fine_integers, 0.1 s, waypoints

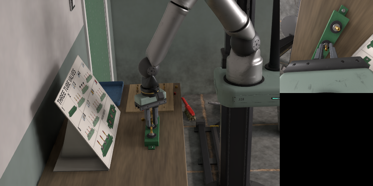R 275 -376 47, -1 0 -100, 52 -85 0, 19. Base. Camera 1824 -294 893, -90 -7 -42, -5 100 -6
27538,-37644,4722,-30229,-8537,91,1916,0,0,0

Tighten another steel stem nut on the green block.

27511,-37572,4778,-27617,-14885,-15,16,-27,-1,0
